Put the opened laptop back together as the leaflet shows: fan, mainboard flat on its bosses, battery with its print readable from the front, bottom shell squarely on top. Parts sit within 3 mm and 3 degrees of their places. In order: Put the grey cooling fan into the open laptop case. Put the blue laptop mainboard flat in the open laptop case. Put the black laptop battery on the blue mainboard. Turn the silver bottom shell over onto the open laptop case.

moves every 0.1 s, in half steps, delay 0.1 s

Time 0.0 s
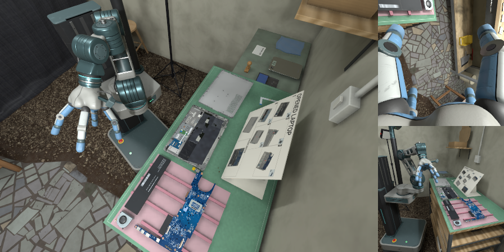C558 R417626319479577439406468492161t500407658i593500658m500593658r407500658e421594423

hold
R500494500
R500482500e500482500
R500466500e500464500
R500452500e501454498
R500448500e504454498
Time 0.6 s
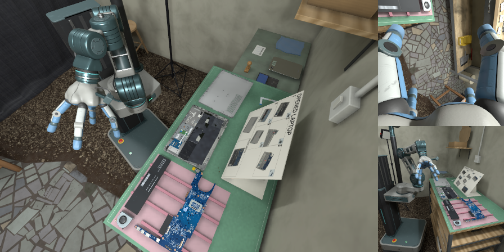C558 R417621319479576439406468492161t500407658i593500658m500593658r407500658e422591423

R500452500e503456500
R500456500e500456500
R500460500e497458500
R500472500e493462502
R500488500
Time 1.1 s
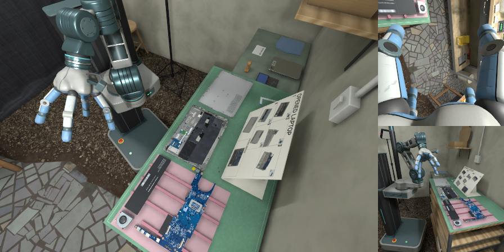C558 R417609319479577439406468492161t500407658i593500658m500593658r407500658e422579423

hold
hold
R500498500
hold
R500502497502498501500t500507500i493500500m500493500r507500500
R504512488504494505500t500512500i488500500m500488500r512500500
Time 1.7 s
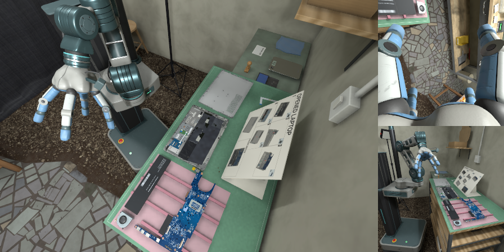C558 R417608319479576439406468492161t500407658i593500658m500593658r407500658e421576423

R507524478504488511500t500511500
R511536466506480515500t500511499i489500499m500489499r511500499
R514542458508474519500t500511500i489500500m500489500r511500500
R515548454511470521500t500511500i489500500m500489500r511500500
R516550452511470521500t500512500i488500500m500488500r512500500
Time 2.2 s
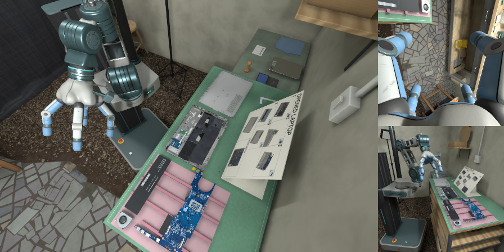C558 R419615312479577440412459478135t500423657i578500658m500578658r422500658e421573418

R516550452510470523500t500511500i489500500m500489500r511500500
R515548451510470523500t500511500i489500500m500489500r511500500
R516548452510470520500t500511500i489500500m500489500r511500500
R516550452510470520500t500505500i490500500m500490500r510500500
R516550452510470523500t500505500i495500500m500495500r505500500
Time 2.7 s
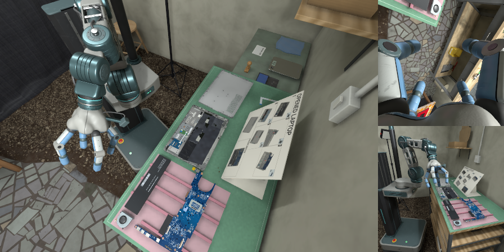C558 R423629299478580443431446451102t500441658i562500658m500562658r438500658e422567404

R516550452510470523500t500501500i500500499m500500499r500500499
R516550452509470522500t500507499i491500499m500491499r509500499
R516548452510470520500t500501500i498500500m500498500r502500500
R516548452510470520500t500507499i488500499m500488499r512500499
R516550452510470523500t500498500i502500500m500502500r498500500
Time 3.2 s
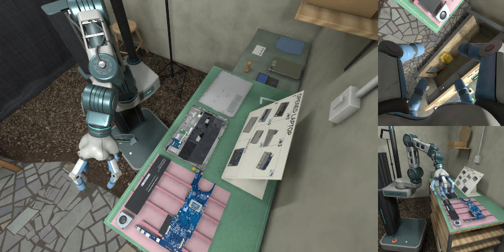C558 R427641288477581445456441432089t500447657i554500657m500554657r446500657e427564386

R516550452510470523500t500498500
R516550452509470522500
R515548451509472522500
R516548452509472522500
R516550452511470521500
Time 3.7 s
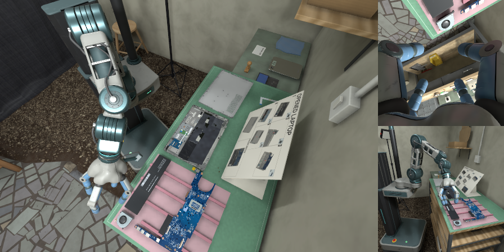C558 R431656274475581447492444418090t500446657i554500657m500554657r446500657e433566366

R515550454511470521500
R514550453509470522500
R515552454509472522500
R510558454508478516500
R502562458506484512500
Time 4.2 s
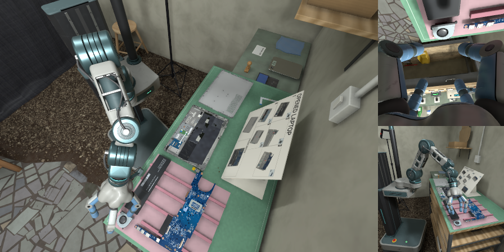C558 R435669261472581449525455414090t500446657i554500657m500555657r446500657e439575349

R494556468502490507500
R493544480
R494522491
R497506498
hold
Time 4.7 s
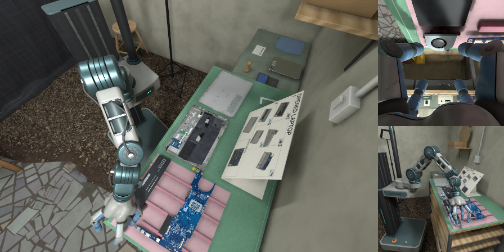C558 R435682254471581449534459415090t500446657i554500657m500555657r446500657e442583339

hold
R498510499498500499500
R497518500
R497522500
R500520500r501500500
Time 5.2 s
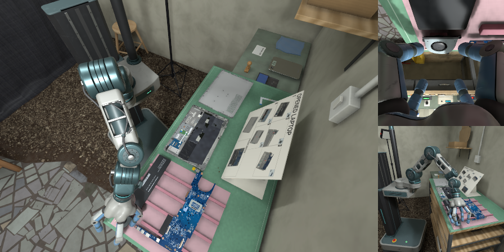C558 R434685254471581448534458416090t500446657i554500657m500555657r446500657e441584338

R500514500t500504500i494500500m500494500r506500500
R500508500t500503500i497500500m500497500r503500500
Rt500503500i495500500m500495500r505500500
Ri500500501m500500501r500500501
Rt500506500i494500500m500494500r505500500
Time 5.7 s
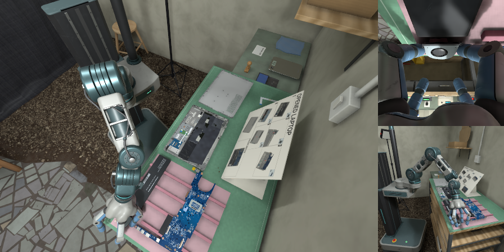C558 R434687254471581448534458416084t500448657i551500657m500551657r450500657e442585336

Rt500512500i489500500m500489500r511500500
hold
Rt500500499i496500499m500498499r503500499
Rt500501498i491500497m500497498r503500498
Rt500502498i490500497r502500498
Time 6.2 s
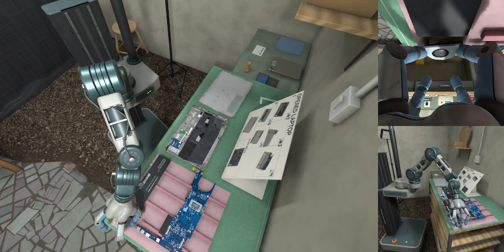C558 R434687254472581448534458416071t500453658i549500658m500542657r458500657e442585337

Rt500508499i487500498m500493499r507500499
Rt500509499i489500498
Rr504500500
hold
hold
R500474500
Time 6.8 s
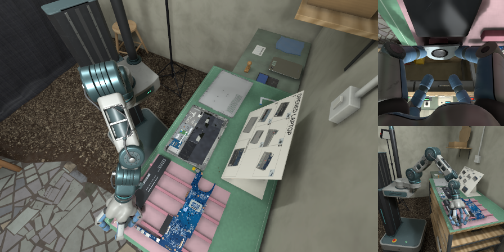C558 R434687254471581448534458416064t500453657i547500657m500536656r464500656e442585336

R504450505
R521442526
R544450548
R562468567
R571484579
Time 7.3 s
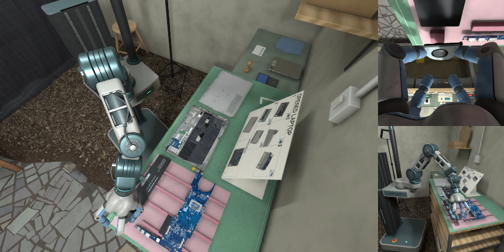C558 R439677259472581448534458416064t500453657i547500657m500536656r464500656e443579344

R575492583
R577492584501502498500
R576492585
R574494584
R576496585
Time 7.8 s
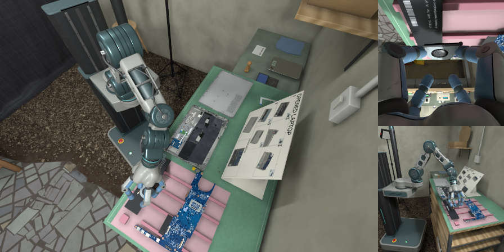C558 R458673280472581448533457416064t500453657i547500657m500536656r464500656e453573360

R574496584
R575496583
R575498583
R575500583500502500500
R574502584
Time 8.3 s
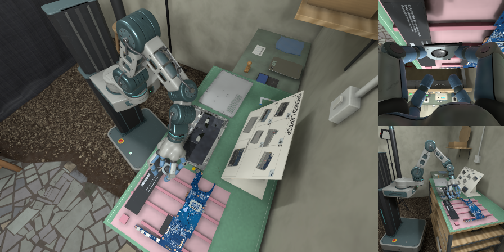C558 R478672303472581448533458416064t500453657i547500657m500536656r464500656e464572374

R574504584
R574506584500500500500
R575506583
R574508584
R574510584
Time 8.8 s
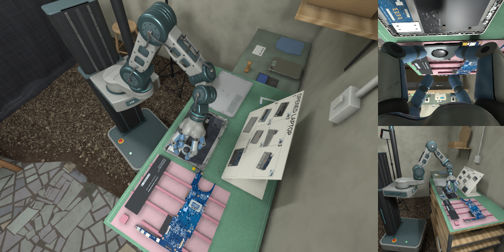C558 R498673325472581448532457416064t500453657i547500657m500536656r464500656e476574388

R575512583
R575514583
R573514583498500499500
R573514583
R573514583
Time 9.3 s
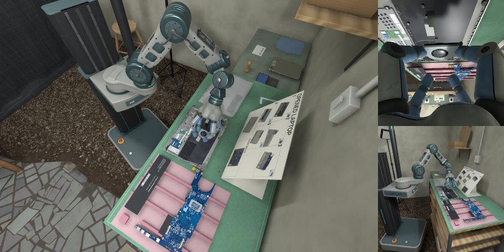C558 R518676348472581448532456416064t500453657i547500657m500536656r464500656e490580401

R572514580501500498500
R569512575
R555510560
R538508542500500500500
R519504522
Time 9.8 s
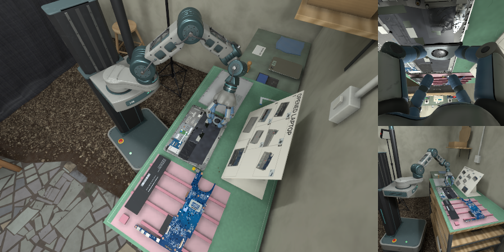C558 R537680368473581448531456416064t500453657i547500657m500536656r464500656e501590414

hold
hold
hold
R501516498
R503532500
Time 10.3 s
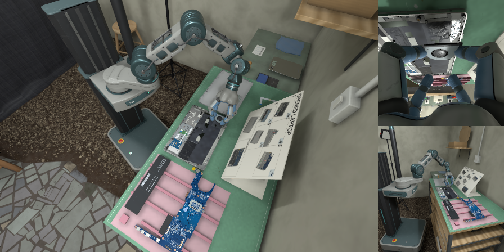C558 R539680371473581448531456416064t500453657i547500657m500536656r464500656e503592416

R501534498
R501526498
R498514499
R500506500
hold
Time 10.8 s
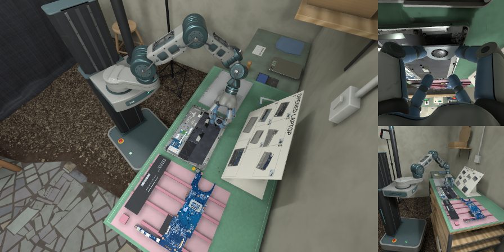C558 R539687370473581448531456416064t500453657i547500657m500536656r464500656e505595416

hold
Rt500505500i491500499
Rt500502500i497500500
Rt500499500i501500500m500501500r499500500
Rt500497499i503500499m500504500r496500500
Rt500496499i504500499m500505500r495500500
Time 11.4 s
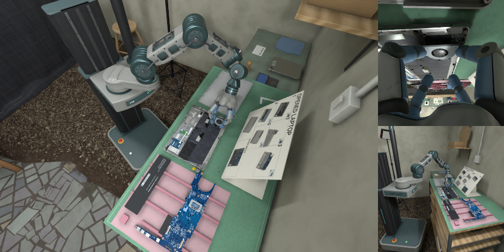C558 R539687370473581448531456416064t500452658i548500658m500536656r464500656e505595416

Rt500497500
Rt500499500i501500500m500505500r495500500
Rt500502500i499500500m500508501r492500501
R500496500t500502500m500508501r492500501
R502478501m500507501r493500501
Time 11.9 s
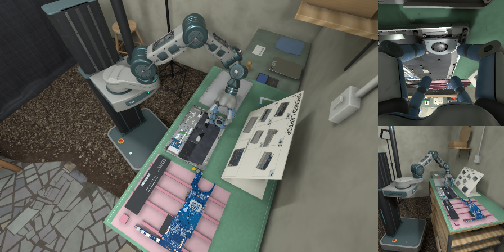C558 R539687370473581448531456416075t500449657i551500657m500542656r457500656e505595416

R502460504m500504501r496500501
R502454507
R504458508
R504474505m500501500r499500500
R500492503
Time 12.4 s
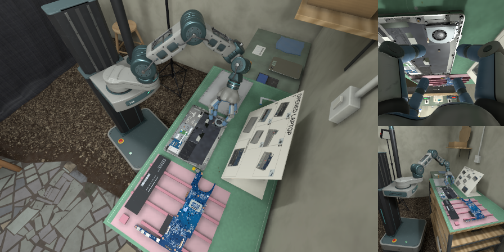C558 R540678372473581448531456416080t500450657i551500657m500549657r451500657e503592417

hold
hold
R496484489t500493500i506500500m500507500r493500500
R489470472t500482500i518500500m500519500r482500500
R479470441t500473500i527500500m500528500r472500500
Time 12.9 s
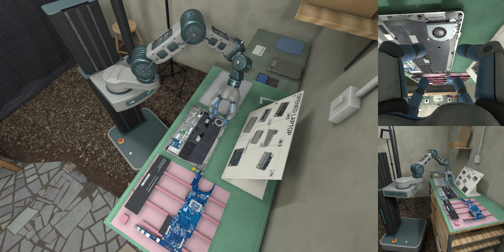C558 R540676371473581448532456416083t500449657i551500657m500551657r449500657e503592417

R469476416499500502500t500478500r477500500
R464480402i514500500
R464480399
R464480399
R464480399499498502500
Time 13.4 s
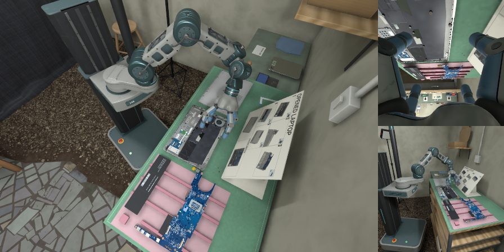C558 R532670350472581448532456416137t500422657i578500658m500578657r422500657e497586405

R464482399
R464484399
R462490398
R462492398
R462496398499500502500
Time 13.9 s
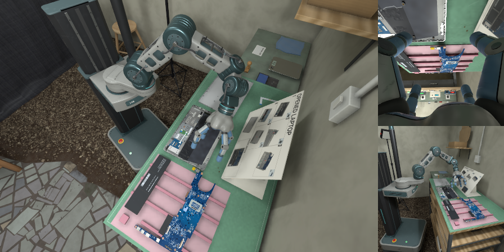C558 R522665323472580447533456416138t500422657i578500658m500578657r422500657e491584389

R464498399
R465502398499498502500
R463504396
R462508398
R462512398
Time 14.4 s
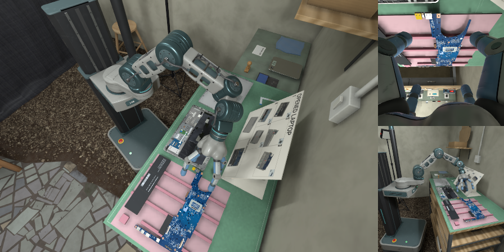C558 R512665296471580447534457417138t500422657i578500658m500578657r422500657e487588372

R464514399497498500500
R462514398
R464514399
R466518403
R469530416499498502500
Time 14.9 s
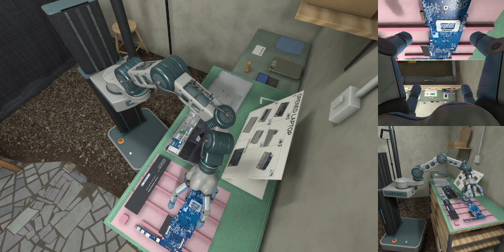C558 R502669269471579446535457417138t500422657i578500658m500578657r422500657e484598355

R474540432
R482544454
R491540473
R497524488
hold
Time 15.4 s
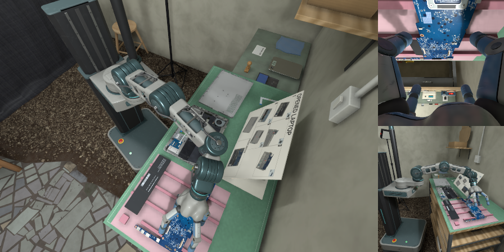C558 R495679253470579446536457417138t500422657i578500658m500578657r422500657e482614344

hold
hold
R502510501
R502520501
R502524501
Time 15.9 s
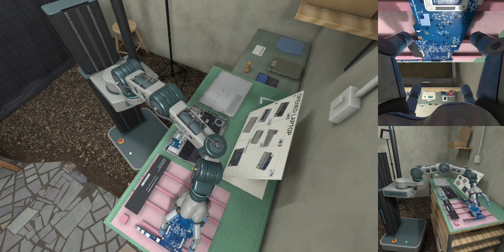C558 R496680253471579446536456417138t500422657i578500658m500578657r422500657e481614344

R502522501t500501500m500499500r501500500
R500516500t500505501i494500501m500493501r506500501
R500508500t500503500i497500500m500497500r503500500
R498504499500502500500t500505501i494500501m500493501r507500501
R498502499t500500499i500500499m500501500r499500500
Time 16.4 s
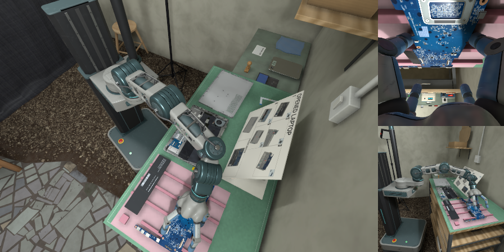C558 R496685253471579446536456417131t500425658i576500658m500575658r425500658e482616343

Rt500499500
Rt500499500i496500500m500496500r504500500
Ri488500500m500489499r510500499
hold
Ri501500500m500489500r510500500
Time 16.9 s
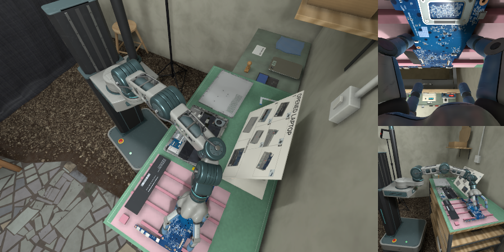C558 R496685253470579446535456417124t500425658i570500658m500568658r432500658e482617343

Rt500504500i498500500m500499500r501500500
Rt500509501i492500501m500495501r506500501
Rt500512501i482500500m500490500r511500500
Rt500511501i481500500m500488500r512500500
Rt500514500i478500499m500487499r512500499
